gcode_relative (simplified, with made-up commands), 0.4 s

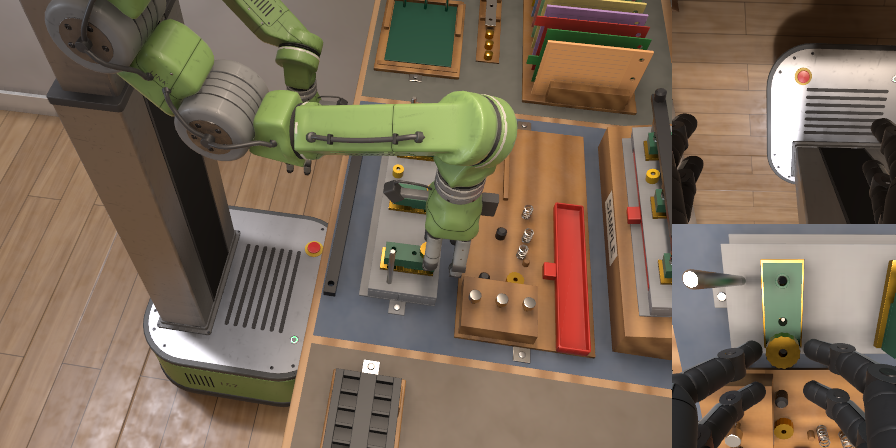R 418 -236 892, -1 0 -100, -3 100 0, 31, tips 18 -24 147, 18 23 147, -18 23 147, -18 -23 147. L 126 179 602, 0 0 -100, 0 -100 0, 126, tips 18 74 147, 18 -74 147, -18 -74 147, -18 74 147. Base. Camera 357 -750 1692, -10 55 -83, 99 17 -1

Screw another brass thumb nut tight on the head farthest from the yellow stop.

T1 G91 G1 X-6.6 Y11.9 Z0.1 A0.0 B0.1 C45.6 S30.5
